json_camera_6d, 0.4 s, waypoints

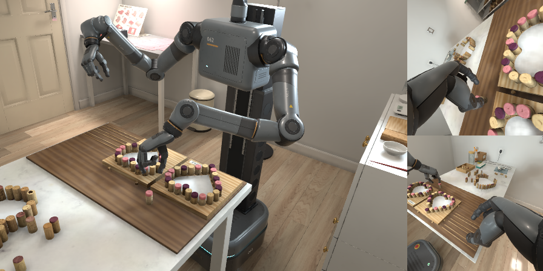R -429 -253 1315, 44 84 33, -39 51 -77, 21, tips 17 21 124, 26 73 125, 6 44 75, -13 40 67. L -165 110 987, -5 97 23, 97 -1 25, 20, tips 17 -21 123, 26 -72 125, 6 -44 75, -13 -40 67. Base. Camera 675, 6 -88 -47
{"right": {"position": [-0.429, -0.253, 1.315], "rotation": [0.811, -0.203, -0.549, -0.392, 0.509, -0.766], "gripper": 0.021, "thumb": [0.017, 0.021, 0.124], "index": [0.026, 0.073, 0.125], "middle": [0.006, 0.044, 0.075], "ring": [-0.013, 0.040, 0.067]}, "left": {"position": [-0.165, 0.110, 0.987], "rotation": [-0.244, -0.238, 0.940, 0.969, -0.013, 0.248], "gripper": 0.020, "thumb": [0.017, -0.021, 0.123], "index": [0.026, -0.072, 0.125], "middle": [0.006, -0.044, 0.075], "ring": [-0.013, -0.040, 0.067]}, "base": [0.000, 0.000, 0.000]}

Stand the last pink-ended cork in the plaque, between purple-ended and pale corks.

{"right": {"position": [-0.429, -0.253, 1.315], "rotation": [0.811, -0.203, -0.549, -0.391, 0.510, -0.766], "gripper": 0.021, "thumb": [0.017, 0.021, 0.124], "index": [0.025, 0.073, 0.125], "middle": [0.006, 0.044, 0.075], "ring": [-0.013, 0.040, 0.066]}, "left": {"position": [-0.168, 0.159, 0.954], "rotation": [-0.264, -0.237, 0.935, 0.964, -0.021, 0.266], "gripper": 0.020, "thumb": [0.017, -0.021, 0.123], "index": [0.026, -0.071, 0.125], "middle": [0.006, -0.044, 0.075], "ring": [-0.013, -0.040, 0.066]}, "base": [0.000, 0.000, 0.000]}
